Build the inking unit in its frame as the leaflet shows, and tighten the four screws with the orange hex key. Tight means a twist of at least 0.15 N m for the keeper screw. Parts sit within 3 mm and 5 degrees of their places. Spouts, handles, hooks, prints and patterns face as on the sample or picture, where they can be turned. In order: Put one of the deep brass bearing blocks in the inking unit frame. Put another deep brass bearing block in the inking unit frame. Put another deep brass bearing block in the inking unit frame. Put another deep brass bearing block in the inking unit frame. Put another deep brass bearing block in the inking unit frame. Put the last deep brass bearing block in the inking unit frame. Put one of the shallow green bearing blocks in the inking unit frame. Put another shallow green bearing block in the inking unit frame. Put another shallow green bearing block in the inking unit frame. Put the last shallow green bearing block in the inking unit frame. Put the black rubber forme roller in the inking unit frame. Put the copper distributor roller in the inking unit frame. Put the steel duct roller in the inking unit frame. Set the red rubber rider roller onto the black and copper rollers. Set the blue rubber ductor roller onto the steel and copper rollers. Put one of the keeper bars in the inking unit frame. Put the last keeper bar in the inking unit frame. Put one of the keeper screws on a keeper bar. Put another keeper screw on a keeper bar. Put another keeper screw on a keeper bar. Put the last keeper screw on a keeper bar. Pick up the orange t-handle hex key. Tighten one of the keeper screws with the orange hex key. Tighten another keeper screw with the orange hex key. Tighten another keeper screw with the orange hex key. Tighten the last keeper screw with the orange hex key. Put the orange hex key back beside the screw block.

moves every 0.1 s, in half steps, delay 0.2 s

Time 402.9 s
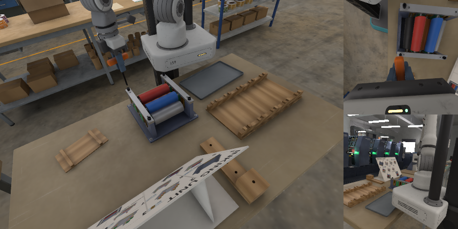C547 R444588392500600500566500425017e477462447

R502510501500502500500
R500506500500516500500
R500504500500536500500
R500502500500568500500
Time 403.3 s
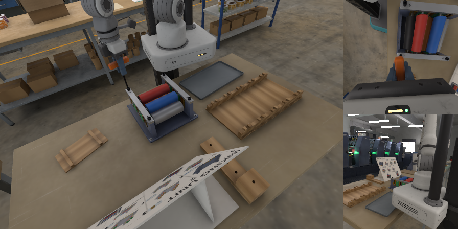C547 R444591392500600500565500424017e476463445

R500504500502596501500
R500504500502608501500
R498504499500612500500
R498504499500612500500
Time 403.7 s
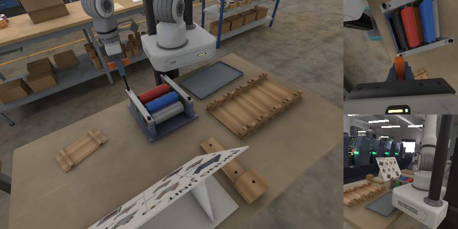C547 R444591391500600500514500401017e476463445

R499500497501610503500
R501500498501610503500
R501500498499612502500
R500500500500612500500
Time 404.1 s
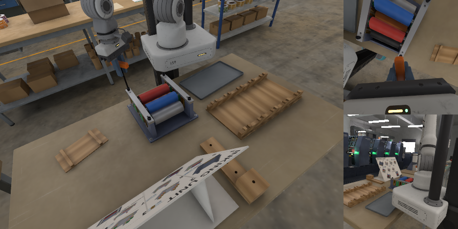C547 R444592391500600500436500423017e476463444

R500500500500610500500
R500500500500610500500
R499500502500610500500
R497500501500610500500
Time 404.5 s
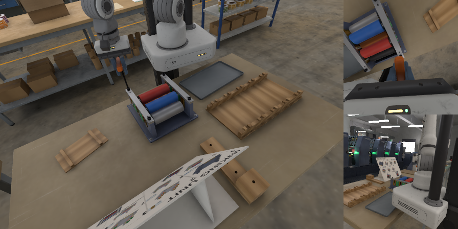C547 R443592391500600500400500496017e476463444

R498500499500610500500
R498500499501612503500
R500500500501612503500
R500500500499610502500
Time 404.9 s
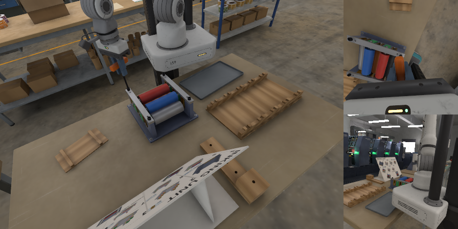C547 R443592391501600500430500572017e476463444

R500500500499610502500
R500500500500610500500
R500500500500610500500
R500500500499612502500
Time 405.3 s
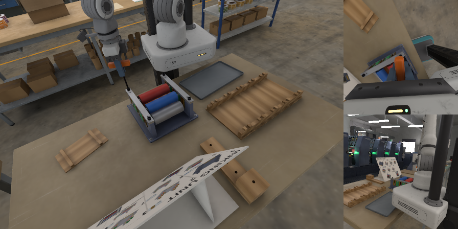C547 R443592391500600500506500600017e476463444

R500500500499612502500
R500500500499610502500
R500500500499610502500
R500500500499610502500
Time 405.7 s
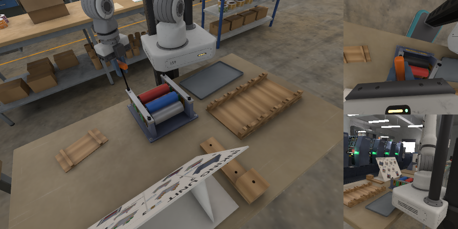C547 R443592392500600500578500562017e476463444

R500500500499606502500
R500500500500578500500
R500500500500546500500
R500500500500520500500
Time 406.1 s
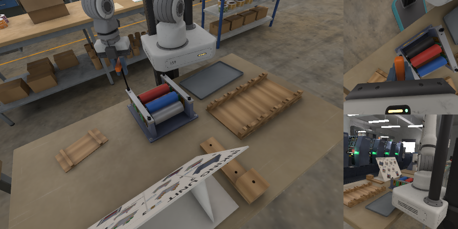C547 R443592392500600500599500488017e476463444

hold
hold
R500494500
R500490500500494500500
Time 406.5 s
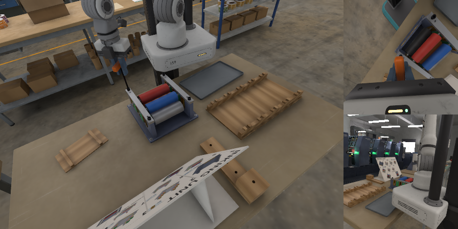C547 R443592392500600500597500475017e476463444

R500492500500456500500
R500496500500412500500
R498500499500392500500
R500500500500390500500
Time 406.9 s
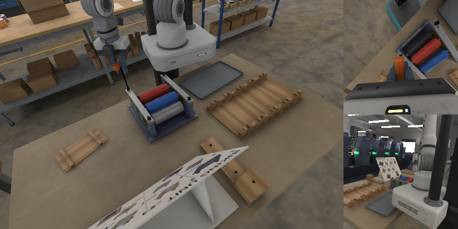C547 R443590392500600500600500508017e476463445

R500500500501390498500
R500498500501390498500
R498500499499390497500
R500500500498390499500
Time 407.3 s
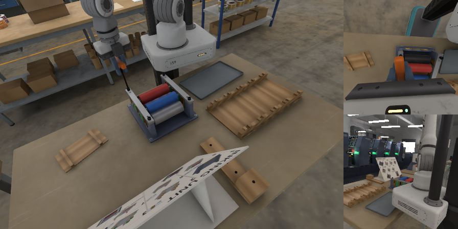C547 R443590391500600500561500579017e476463445

R500500500500390500500
R500498500500390500500
R500500500501390498500
R500500500501390498500
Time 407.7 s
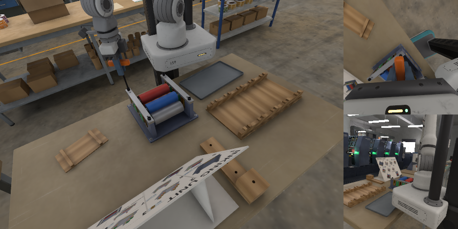C547 R443590391500600500483500599017e476463445

R501500498500390500500
R501498498498390499500
R500498500500390500500
R500500500500390500500
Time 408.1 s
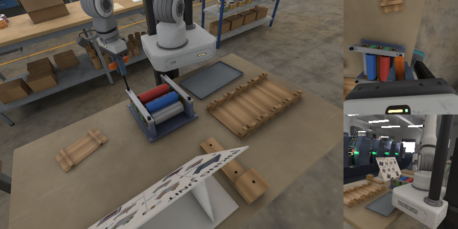C547 R443590391500600500416500554017e476463445

R500500500500388500500
R500500500501388498500
R502498501501390498500
R502500501500396500500
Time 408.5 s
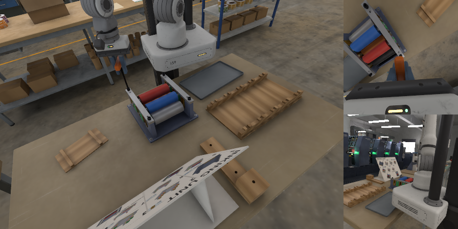C547 R443590391500600500404500473017e476463445

R500506500500420500500
R500510500500452500500
R498508499498492499500
R500502500500530500500
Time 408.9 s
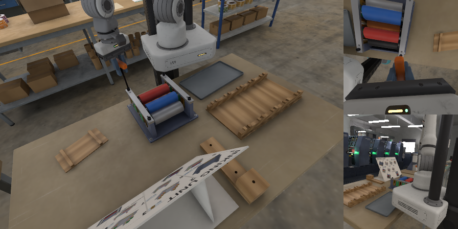C547 R444592391500600500435500424017e476463444

R500500500499568502500
R500500500499596502500
R500500500500608500500
R498502499500610500500
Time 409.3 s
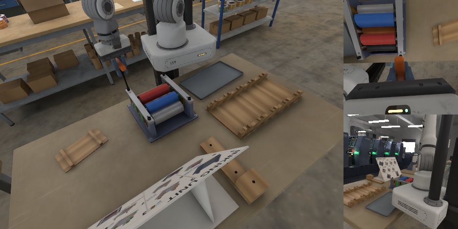C547 R444592391500600500409500460017e476463444

R500502500500610500500
R500502500500610500500
R500502500500612500500
R500502500500612500500
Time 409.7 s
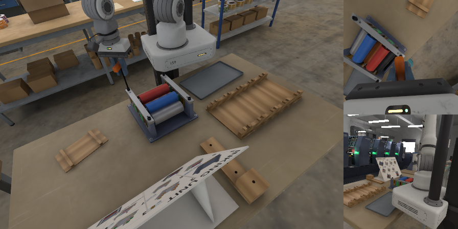C547 R443592391500600500408500540017e476463444

R500502500500610500500
R500502500500610500500
R500502500500612500500
R500502500499612502500
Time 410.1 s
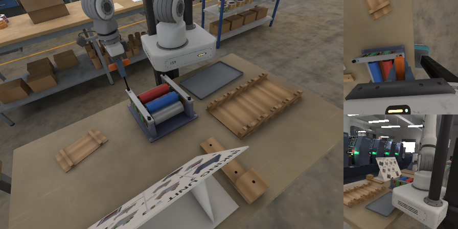C547 R443592391500600500469500595017e475463444

R500502500499610502500
R500502500500610500500
R500502500500610500500
R500502500500610500500
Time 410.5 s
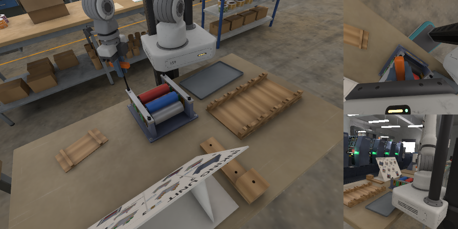C547 R443592392500600500550500587017e475463444

R500502500499610502500
R500502500499612502500
R500502500500610500500
R500502500500598500500
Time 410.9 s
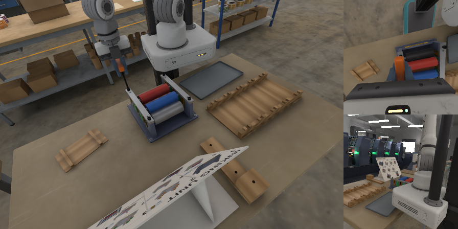C547 R443592392500600500598500521017e476463444

R500502500500560500500
R500502500500522500500
hold
hold
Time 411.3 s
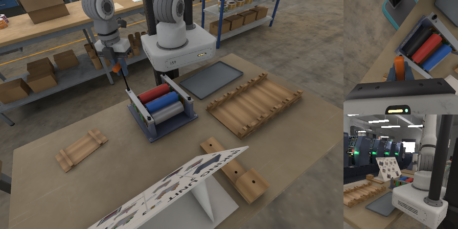C547 R443592392500600500597500474017e475463444

R500494500
R500488500500492500500
R500488500500454500500
R500494500500412500500
